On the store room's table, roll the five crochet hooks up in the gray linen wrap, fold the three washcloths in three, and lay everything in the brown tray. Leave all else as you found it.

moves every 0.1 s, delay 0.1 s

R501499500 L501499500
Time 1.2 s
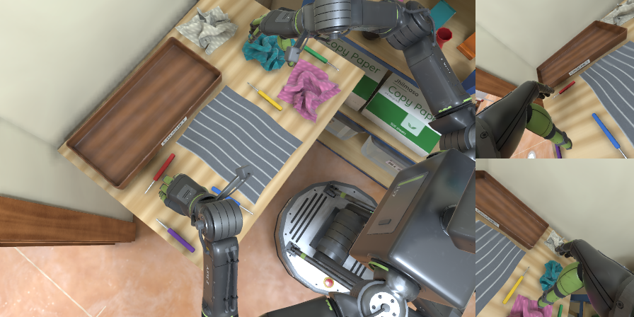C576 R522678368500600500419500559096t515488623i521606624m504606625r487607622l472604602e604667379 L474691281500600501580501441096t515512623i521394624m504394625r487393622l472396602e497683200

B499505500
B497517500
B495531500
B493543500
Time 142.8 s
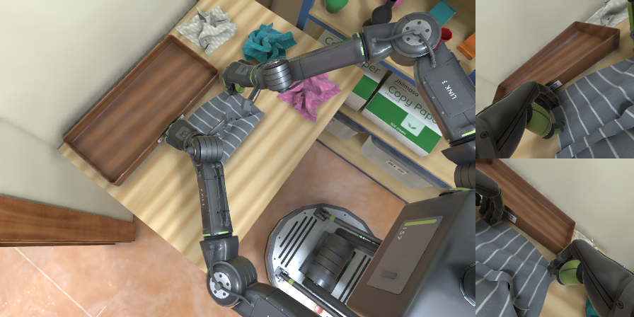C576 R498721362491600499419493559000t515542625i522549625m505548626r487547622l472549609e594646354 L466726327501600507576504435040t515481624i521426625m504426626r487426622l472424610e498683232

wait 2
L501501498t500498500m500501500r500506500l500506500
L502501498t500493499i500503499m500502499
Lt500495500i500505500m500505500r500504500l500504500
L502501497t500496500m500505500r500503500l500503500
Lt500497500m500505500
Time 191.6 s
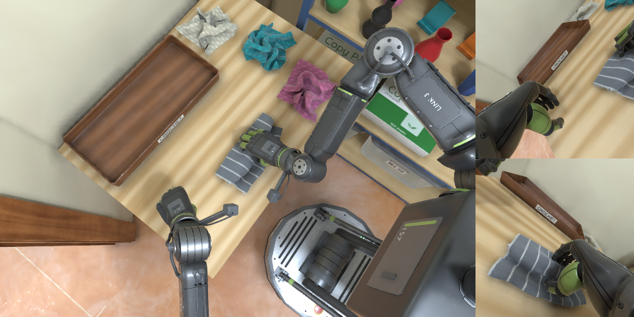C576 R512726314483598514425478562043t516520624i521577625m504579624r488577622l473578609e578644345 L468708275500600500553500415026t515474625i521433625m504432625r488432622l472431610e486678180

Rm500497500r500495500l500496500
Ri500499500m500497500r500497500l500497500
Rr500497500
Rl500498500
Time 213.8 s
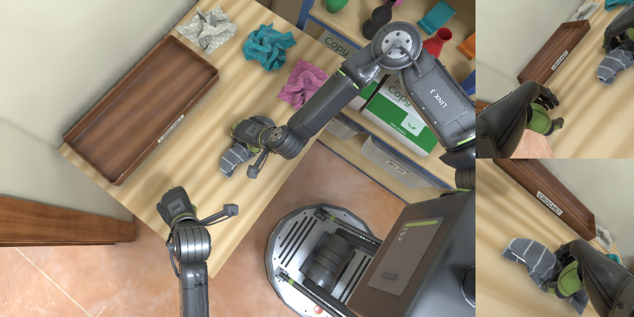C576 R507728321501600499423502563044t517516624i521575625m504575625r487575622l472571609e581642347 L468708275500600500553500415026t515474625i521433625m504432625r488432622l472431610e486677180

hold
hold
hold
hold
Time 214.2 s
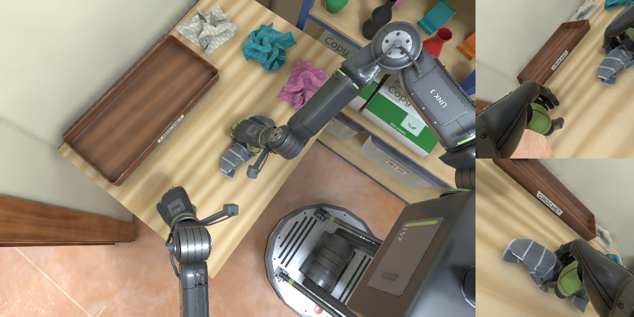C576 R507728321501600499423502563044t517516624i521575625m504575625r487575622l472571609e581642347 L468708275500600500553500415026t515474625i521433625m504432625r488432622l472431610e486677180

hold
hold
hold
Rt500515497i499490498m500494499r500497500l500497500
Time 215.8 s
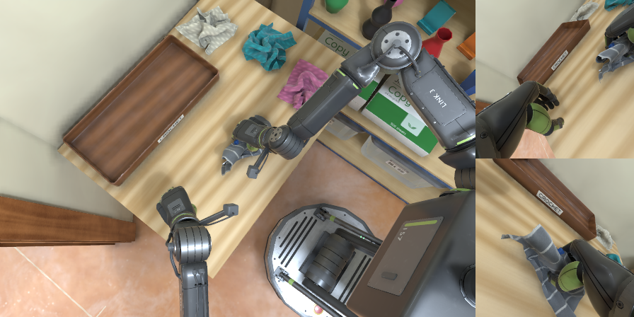C576 R507728321501600499423502563007t517538621i521559624m504560624r487569621l472569610e581643347 L468708275500600500553500415026t515474625i521433625m504432625r488432622l472431610e486677180

Rt500510497r500499500
Ri500493499m500498500
Rt500511496i500493498
Rr500499500
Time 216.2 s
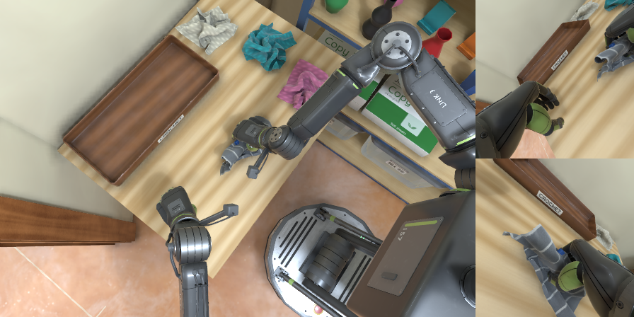C576 R507728321501600499423501563006t516538622i521559624m504558624r487569621l472568610e581643347 L468708275500600500553500415026t515474625i521433625m504432625r488432622l472431610e486677180

Rm501498499
Rt500507499i500495499m501500500
Rt500505499i500496499
Rt500507498i500495499
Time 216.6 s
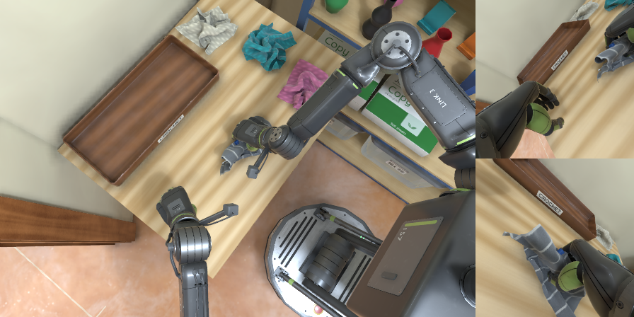C576 R507728321501600499423502563006t516537622i521559624m505557624r487568621l472568610e581643347 L468708275500600500553500415026t515474625i521433625m504432625r488432622l472431610e486677180

Rt500510497i500494499m500499500r500499500
Rt501512496i499493498
Rt501513496i499492498r500498500
hold
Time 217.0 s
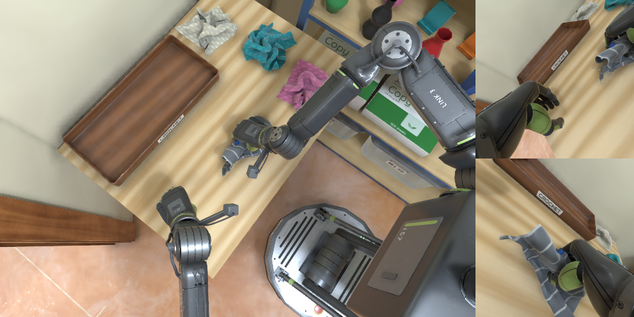C576 R507728321501600499423502563006t516537622i521558624m505557624r487568621l472568610e581643347 L468708275500600500553500415026t515474625i521433625m504432625r488432622l472431610e486677180

R501498500t500506498i500498499m499504500r500502500l500502500
R502496500t499487502i500514502m499518502r500513501l499512501
R501494500t499469502i500524502m500527502r500522500l498520500
R501494500t499466502i500529501m500529501r500519500l500519498
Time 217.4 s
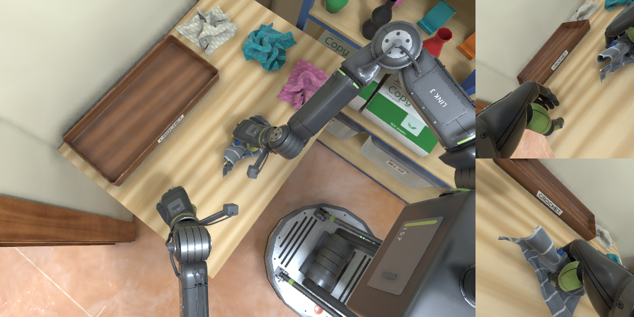C576 R507727321501600499423502563020t515532623i521566626m504567625r487575622l471576611e581642347 L468708275500600500553500415026t515474625i521433625m504432625r488432622l472431610e486677180

R501495500t500473500i500524499m500520500r500513499l502511497
R501496500t500488499i500512498m500510499l502506498
R501496500t500497499i500504499
R501497500t500501500
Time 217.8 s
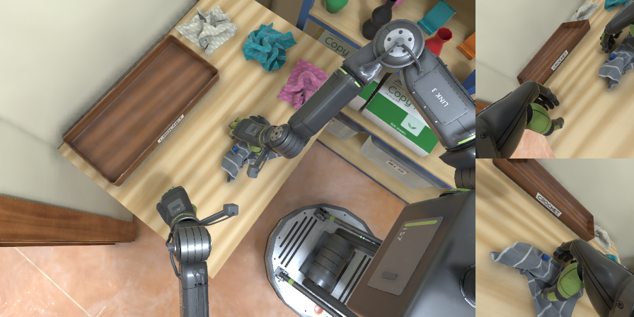C576 R507726321501600499423502563076t515501624i521592625m504592625r487592621l473590609e581641347 L468708275500600500553500415026t515474625i521433625m504432625r488432622l472431610e486677180

R501497500i500499500
R501496500
R501496500
R501497500
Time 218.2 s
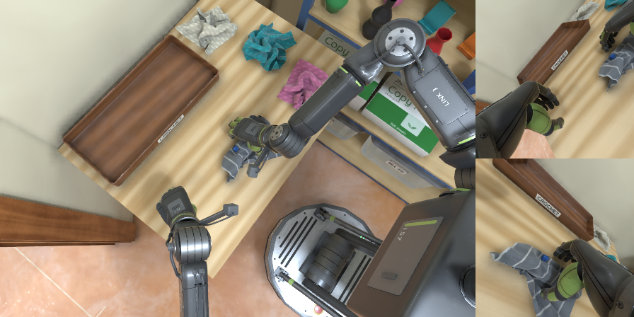C576 R507725321501600499423502563075t515502624i521592625m504592625r487592621l472593608e581641347 L468708275500600500553500415026t515474625i521433625m504432625r488432622l472431610e486677180

R501498500
R501498500
hold
hold
R502491500m500499500r500499500
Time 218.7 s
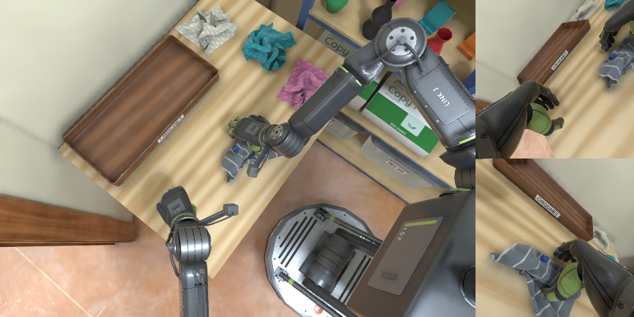C576 R507724321501600499423502563075t515502624i521592625m504592625r487592621l472593608e582640347 L468708275500600500553500415026t515474625i521433625m504432625r488432622l472431610e486677180

R502483500t500502500i500498500r500498500l500499501
R501475500t500506500i500495500m500498500
R501472500t500504500m500495500r500496500l500496501
R503469505t500505500m500498500
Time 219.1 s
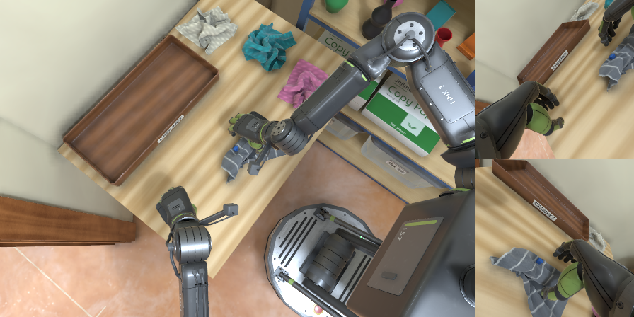C576 R507717321501600499423501563069t515505624i521588625m504591625r487591621l472592608e583637347 L468708275500600500553500415026t515474625i521433625m504432625r488432622l472431610e486677180

R507470511t500503500i500497500m500496500r500495500l500496501
R511473519500501500500t500503500m500499500
R515479525t500508500i500494500m500498500r500495500l500496500e525487509
R517484529500501501500t500501500i500499500
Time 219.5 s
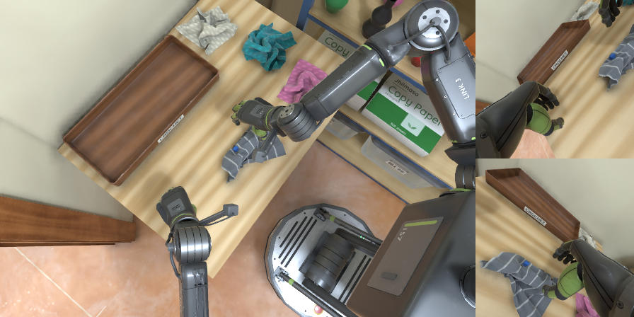C576 R510705327501600499423501564062t515509624i521585625m504587625r487585621l472588609e590630349 L468708275500600500553500415026t515474625i521433625m504432625r488432622l472431610e486677180

R517488530500501501500t500504500i500497500m500498500r500496500l500496500
R517492529501502500500t500501500i500498500m500495500
R516494526t500502500i500497500m500495500r500497500l500497500
R513496521m500495500
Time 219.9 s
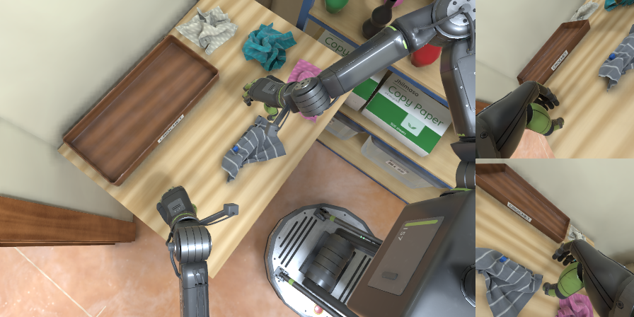C576 R517701340500600500425500566054t515513624i521581625m504584625r487581621l473583609e602628354 L468708276500600500553500415026t515474625i521433625m504432625r488432622l472431610e486677180

R510498517500501501500t500502500m499500500r500499500l500499500
R506499509t500508499i500496500m500499500
Rt500503500i500498500m500499500
Rt500507500i500496500m500496500
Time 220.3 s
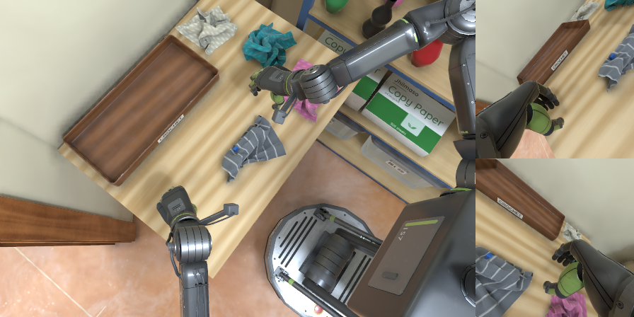C576 R520700346500600500425500566047t515517624i521578625m504581625r487580621l473582609e608629356 L468708276500600500553500415026t515474625i521433625m504432625r488432622l472431610e486677180

Rt500496500i500502500m500498500
Rt500496500
hold
R501499500 B500504500
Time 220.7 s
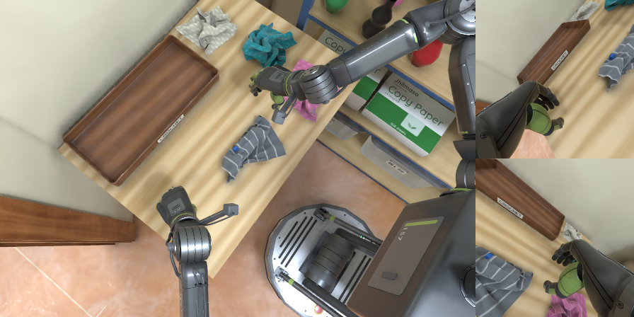C576 R520700346500600500425500566048t515516624i521579625m504579625r487580621l473582609e608629356 L468708276500600500553500415026t515474625i521433625m504432625r488432622l472431610e486677180

B500516500
B500530500
B500540500
B500541500
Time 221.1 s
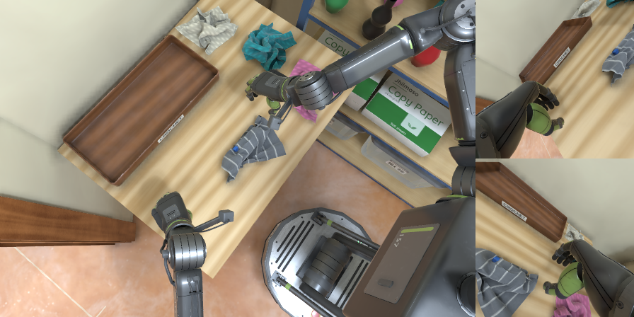C576 R514700338499600500425500566049t515515624i521579625m504579625r487580621l473582609e602629347 L462708267500600500553500415026t515474625i521433625m504432625r488432622l472431610e480677171

B500533500
B500518500
hold
hold
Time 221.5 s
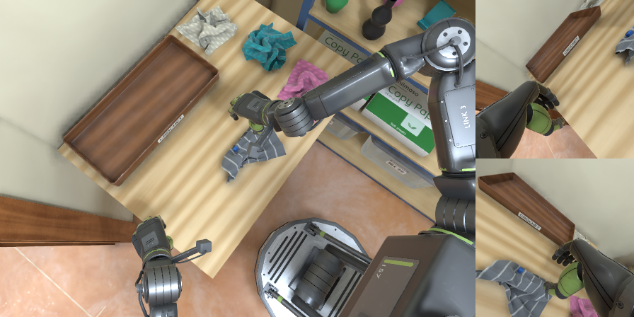C576 R507700328500600501425500566049t515515624i521579625m504579625r487580621l473582609e597629340 L455708258501600501553500415026t515474625i521433625m504432625r488432622l472431610e475677164

hold
hold
hold
hold
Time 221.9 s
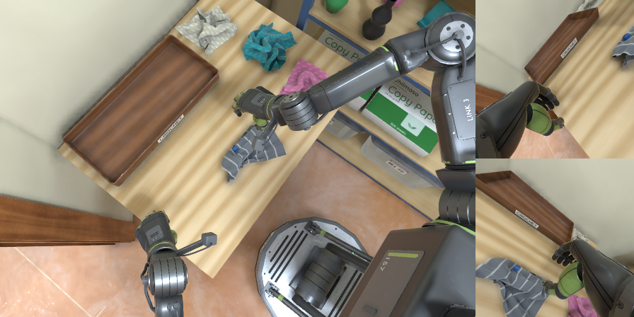C576 R509700330499600500425500566049t515515624i521579625m504579625r487580621l473582609e597629340 L457708260500600500553500415026t515474625i521433625m504432625r488432622l472431610e475677164

hold
hold
R505500499500498501500t500501500i500499500m500499500r500499500l500499500 L507499506i500499500l500499500
R508500497501496501500i500500501m501500500r500497500l500497500 L513499511501500501500t500501500m500499500r500499500
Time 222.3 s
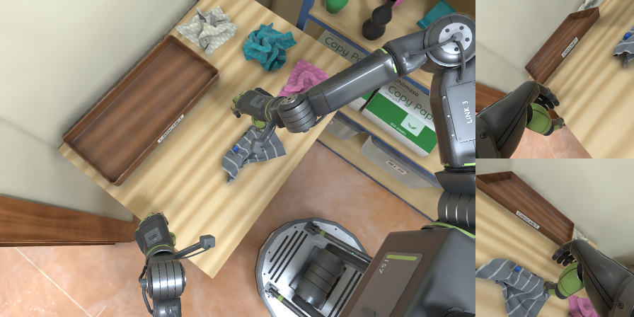C576 R509700330500600500425500566049t515515624i521579625m504579625r487580621l473582609e597629340 L457708260500600500553500415026t515474625i521433625m504432625r488432622l472431610e475677164

R511501496501494501500t500505500i500498500m500499500 L518499516
R513502495501492501500t500504500i500496500m500496500r500496500l500496500 L522499519501500501500i500499500l500499500
R516504494501490501500i500498500m500499500 L525499523501499501500
R517506493501489502500t500507500i500496500m500497500r500496500l500496500 L527500525502498502500t500501500i500499500m500499500r500499500l500498500
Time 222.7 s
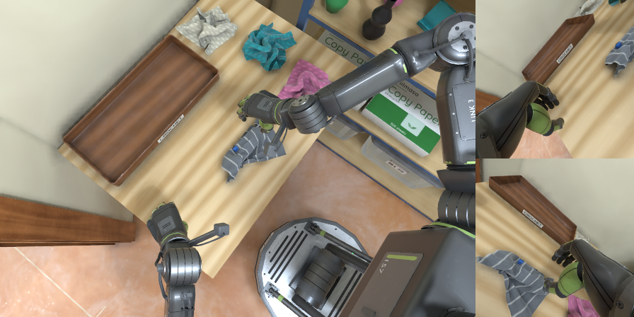C576 R513701328498600501419498558043t515519624i521577625m504577625r487576621l473578609e602630341 L464708267499600502553502415028t515474625i521432625m504432625r488431622l472430610e475679170

R518509491501488502500t500500501i501500500m500499500 L529500526
R519511490501487501500t500504500i500497500m500498500r500496500l500497500 L529501526501498501500i500499500
R519513490500486501500t500501500i500496500m500496500l500498500 L529501527501498501500
R517514490500486501500t500504499i500498500m500499500r500497500l500497500 L529502527501497501500
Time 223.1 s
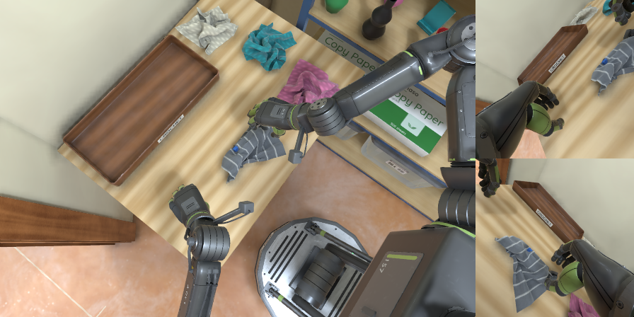C576 R522707324495600502408495540036t515522624i521574625m504574625r487571621l473574609e614635343 L478709280497600504556505417029t515475625i521431625m504431625r488430622l472428610e476683186

R515514489500486500500t500508498i500496499m500498499 L529503525500496500500e507503534
R514515489500487500500t500501500i500499500m499500500l500498500e516515502 L527505523500496500500
R513517490500488500500t500503500i500497500m500498500r500499500e512517501 L524508521501495500500
R511517492500490500500t500498501i500497501m500497501e511515501 L521511518501494500500
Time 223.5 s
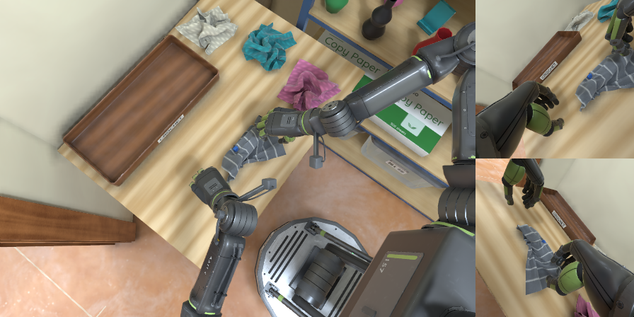C576 R527713320495600501403494523030t515526624i521571625m504573625r487570621l473572609e619639344 L488711290497600504560505420030t515475625i521431625m504431625r488430622l472428610e479684196

R509515492500491500500i500501500m500501500 L517512513500494500500
R507511493500493500500t500504500i500498500m500499500 L512510509500495500500
R504506496t500499500i500499500m500497500 L507505504
R501502498500499500500 L502501501
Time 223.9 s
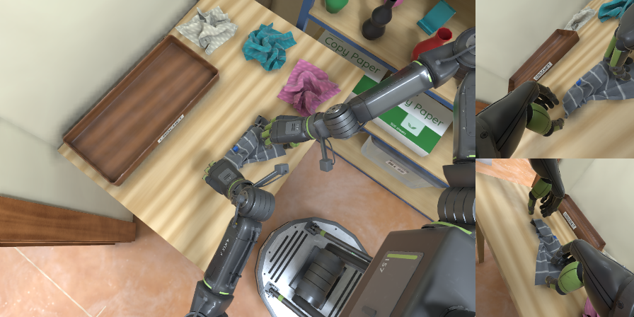C576 R531719318495600500401495511027t515528624i521569625m504571625r487569621l473571609e623644344 L495716296497600503566505425030t515475625i521431625m504431625r488430622l472428610e484688206

Rm500498500
hold
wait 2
R500498498 L500498498
L499498497
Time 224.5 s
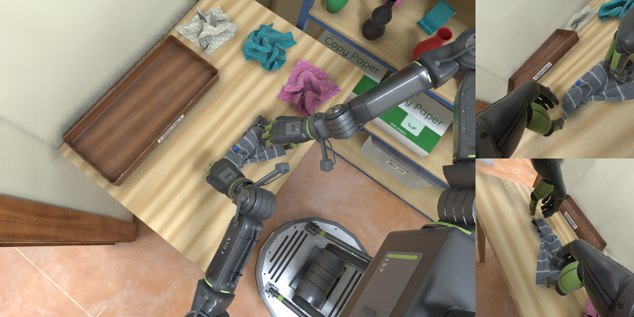C576 R531719318495600500401495511028t515525624i521568626m504569625r487569621l473571609e623644344 L495716296497600504566505425030t515475625i521431625m504431625r488430622l472428610e484688206

hold
R499499498
hold
hold
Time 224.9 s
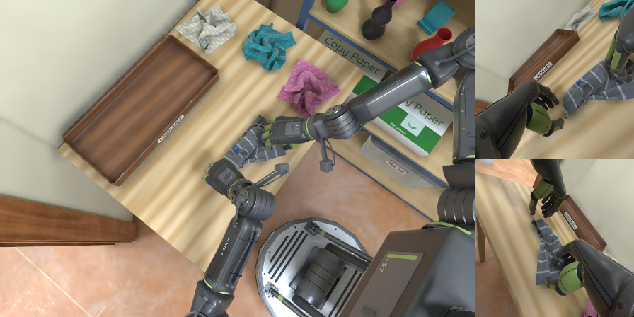C576 R530719318494600500401495511028t515525624i521568626m504569625r487569621l473571609e622644344 L495715295497600504566505425030t515475625i521431625m504431625r488430622l472428610e484688205

R500501498 L497497496
R500503497 L494495493500501500500
R500504497 L491493490500502500500
R499505497500500499500 L489492488500502500500
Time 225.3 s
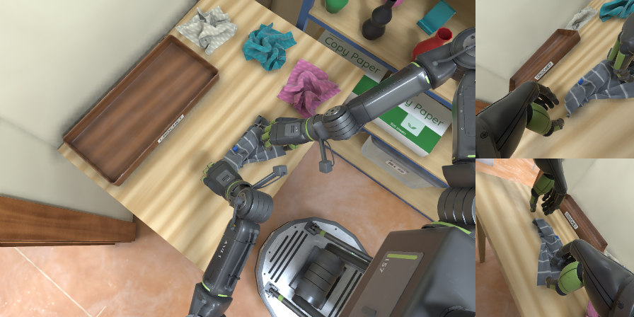C576 R530720317495600500401495511028t515525624i521568626m504569625r487569621l473571609e622644344 L493714294497600504565505425030t515475625i521431625m504431625r488430622l472428610e483688204

R499507496 L487491487500503500500
R499508496 L485491487500503500500
R500508498 L486492486500504500500
R500507498 L487491486500504500500
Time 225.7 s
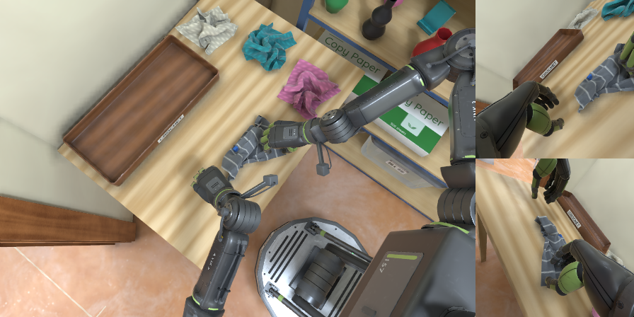C576 R530724316496600500401496511028t515525624i521568626m504569625r487569621l473571609e620646345 L487711289497600504562505422030t515475625i521431625m504431625r488430622l472428610e480686198

R501507498e499511500 L486492487500504500500
R500506499e500512500 L487493488500504500500
R501506500 L489494490500504500500
R501504499 L492495492501503500500
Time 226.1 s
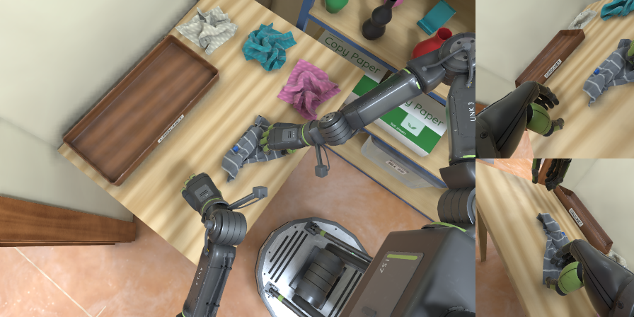C576 R530728316496600500401496511028t515525624i521568626m504569625r487569621l473571609e620650345 L481708284497600504557505418030t515475625i521431625m504431625r488430622l472428610e477683190

L496497495
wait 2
Rt501500501
hold
Rt501502500i500498500m500499500r500494500l500493500 L500499499
Rt501508498i500494499m500497499r500493500
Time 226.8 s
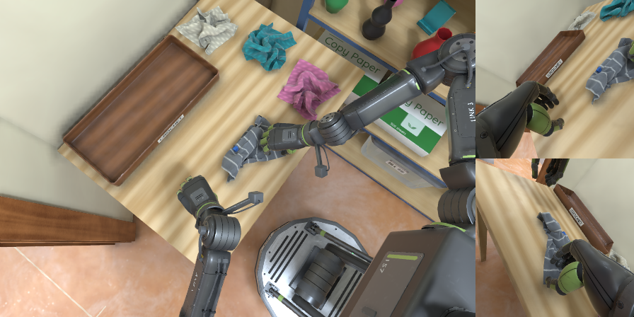C576 R530727316496600500401496511028t515526625i521568626m504569625r487569621l473571609e620650345 L480707283497600505556505417030t515475625i521431625m504431625r488430622l472428610e477683188

R500502499t501513497i500492498m500495499l500494500
Rt501513497i500492498r500497500l500497500
R500500499501500501500t501509498r500498500l500498500
Ri500497500m500498500r500498500l500498500
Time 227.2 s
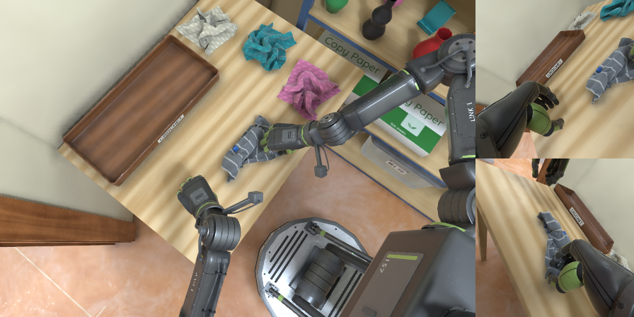C576 R530728316496600500401496511011t516536622i521561624m504564624r487562621l473564609e620650345 L480708283497600505556505417030t515475625i521431625m504431625r488430622l472428610e477683188

R501499499500500501500t500503499i500497500m500497500r500497500l500497500
R501499499500500501500
R501499499500500501500t500503500i500497500m500497500r500497500l500497500
R501499498500500501500
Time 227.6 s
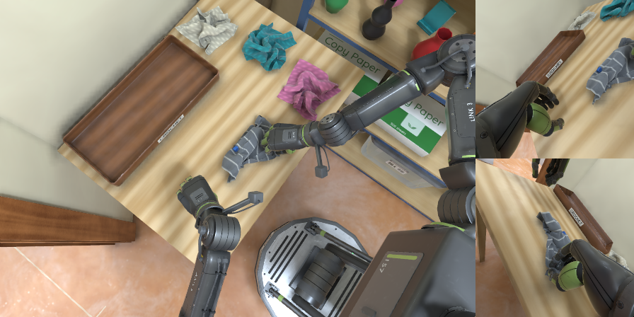C576 R530728316494600501401494511002t516541621i521556624m504561624r487559621l473561609e620651345 L480707283497600505556505417030t515475625i521431625m504431625r488430622l472428610e477683188

R501499498500500501500t500503500i500497500m500497500r500498500l500498500
R501499499500500501500t500504499i500496499m500497500r500497500l500497500
R500499499500500501500m500497500r500497500
R500499499t500505498i500495498m500497499r500497500l500497500
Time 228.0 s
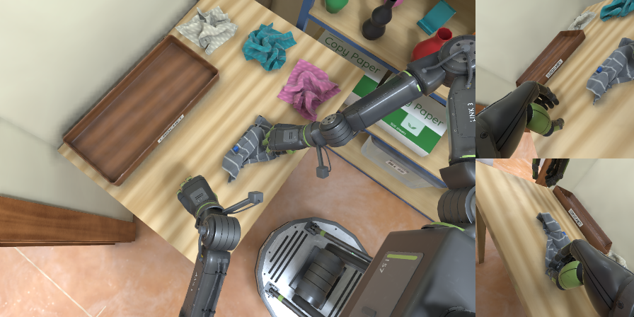C576 R530728316493600500401493511000t516542621i521556624m504559624r487557621l473559609e621652345 L480707283497600505556505417030t515475625i521431625m504431625r488430622l472428610e477683188

hold
hold
hold
hold
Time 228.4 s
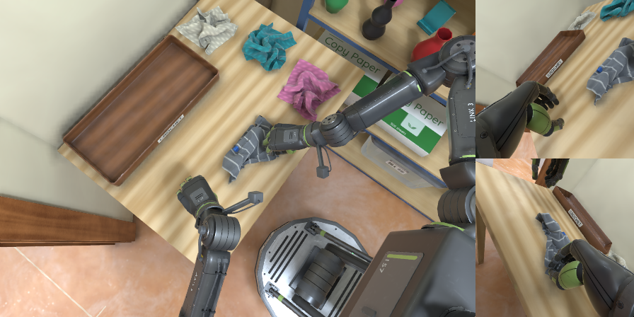C576 R530728316492600500401492511000t516543621i521556624m504556624r487554621l473556609e621652345 L480708283497600505556505417030t515475625i521431625m504431625r488430622l472428610e477683188

R500496499
R500492500500501500500
R499489500
R499487500501501500500
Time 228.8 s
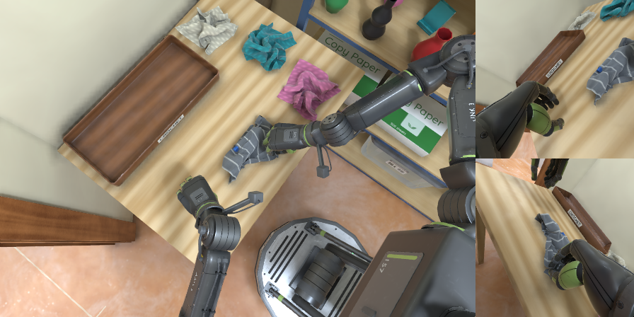C576 R530727316492600500401492512000t516543621i521556624m504556624r487554621l473556609e622651345 L480708283497600505556505417030t515475625i521431625m504431625r488430622l472428610e477683188

R499486499501502500500
R499486499500502499500
R499489499
R499491500
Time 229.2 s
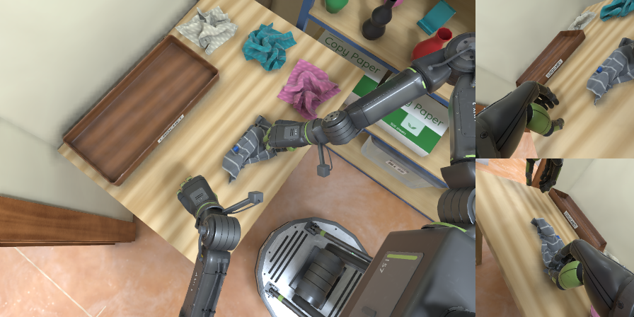C576 R529722317493600501401493514000t516543621i521556624m504556623r487554621l473556609e622649345 L480708283497600505556505417030t515475625i521431625m504431625r488430622l472428610e477683188

R499494500
hold
hold
hold
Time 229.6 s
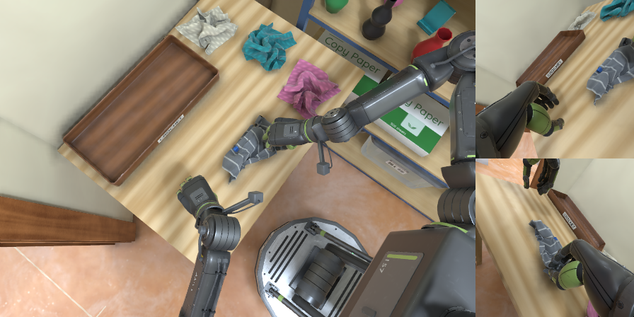C576 R529719317493600501401493514000t516543621i521556624m504556623r487554621l473556609e622648344 L480708283497600505556505417030t515475625i521431625m504431625r488430622l472428610e477683188

hold
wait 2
R500496499500501500500
R499493500500502500500
R498491501500503500500
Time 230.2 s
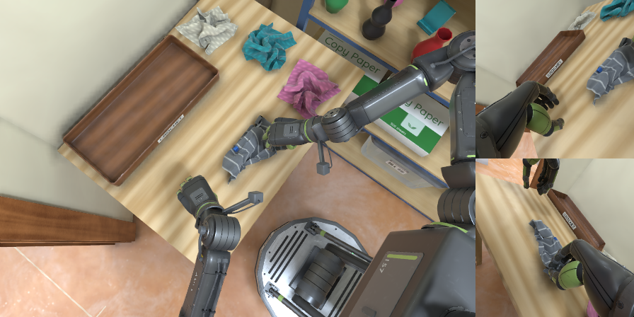C576 R529719317493600501401493514000t516543621i521556624m504556623r487554621l473556609e622648344 L480708283497600505556505417030t515475625i521431625m504431625r488430622l472428610e477683188

R498490501500503500500
R497489501500503500500
R497488502500503500500
R496487503501503500500
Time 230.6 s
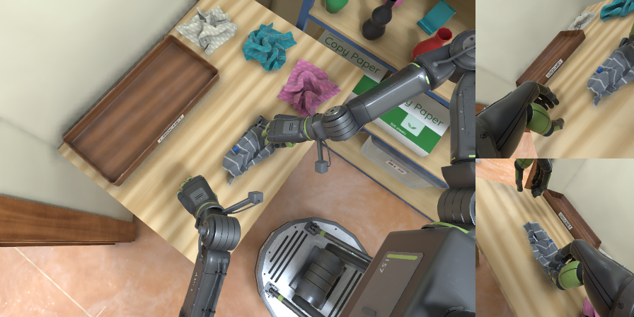C576 R528715318493600501402493519000t516543621i521556624m504556623r487554621l473556609e622646344 L480708283497600505556505417030t515475625i521431625m504431625r488430622l472428610e477683188

R495486503501504500500
R495486504500504500500
R494486505500504500500
R494486505500505500500e495491500
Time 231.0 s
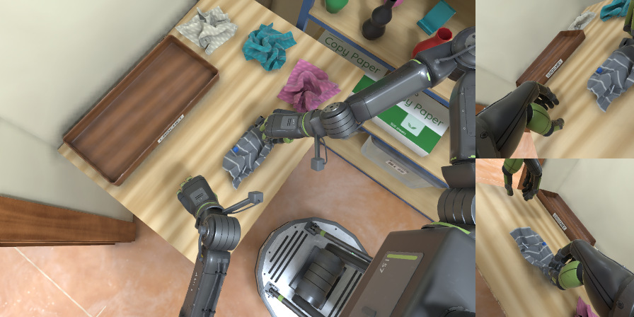C576 R525709320493600501403493525000t516543621i521556624m504556623r487554621l473556609e620643344 L480708283497600505556505417030t515475625i521431625m504431625r488430622l472428610e477683188

R493486505500505500500
R492486506500505500500
R491486507500505500500
R491487507500505500500
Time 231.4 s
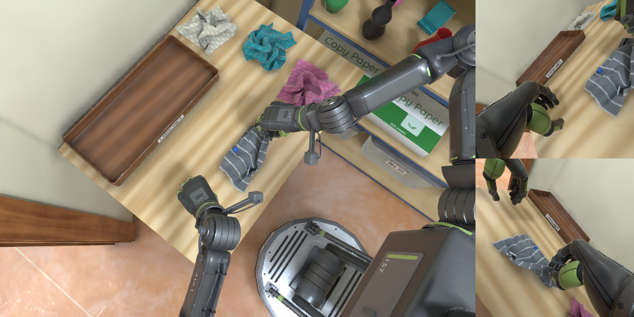C576 R523705323494600502405493531000t516543621i521556624m504556623r487554621l473556609e618641344 L480707283497600505556505417030t515475625i521431625m504431625r488430622l472428610e477683188

R492488508501505500500
R492489508501504501500
R491489508500504501500
R491490507500504500500
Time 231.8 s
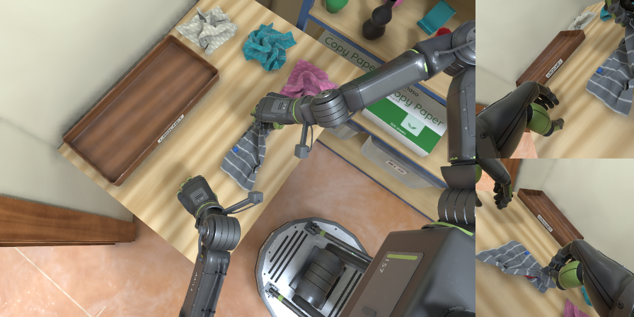C576 R519700327493600503408493537000t516543621i521556624m504556623r487554621l473556609e615639344 L480708283497600505556505417030t515475625i521431625m504431625r488430622l472428610e477683188

R492491507500504500500
R492492507500504500500
R492493507500504500500
R493494506501503500500
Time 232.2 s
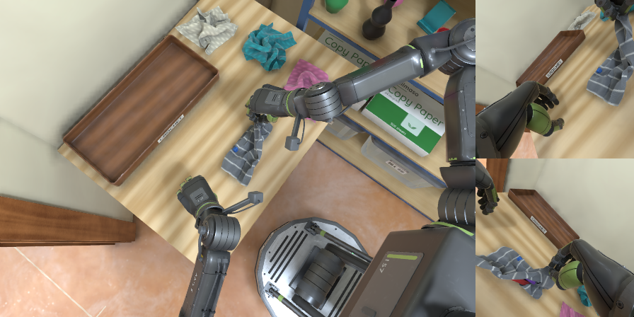C576 R515696330493600502410493543000t516543621i521556624m504556623r487554621l473556609e612637344 L480708283497600505556505417030t515475625i521431625m504431625r488430622l472428610e477683188

R494494505501502500500
R495495505500502500500
R496496504500502500500
hold
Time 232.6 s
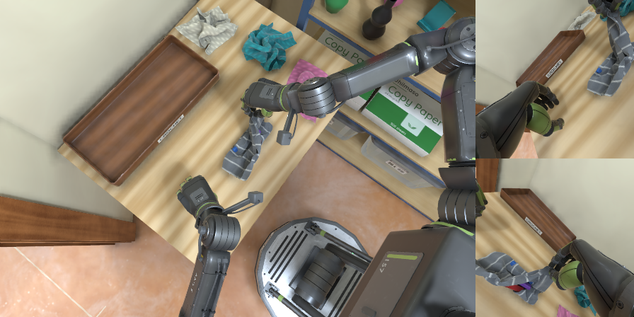C576 R512694333494600503412493547000t516543621i521556624m504556623r487554621l473556609e609636344 L480708283497600505556505417030t515475625i521431625m504431625r488430622l472428610e477683188

hold
hold
hold
hold
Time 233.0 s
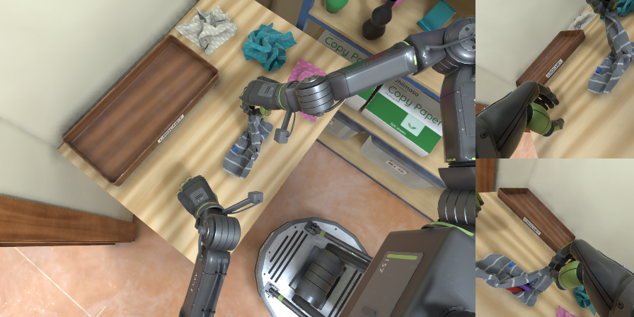C576 R511694334494600503412493547000t516543621i521556624m504556623r487554621l473556609e609636343 L480708283497600505556505417030t515475625i521431625m504431625r488430622l472428610e477683188

hold
hold
L501499499
L504496501
L508494502500499500500t500501500
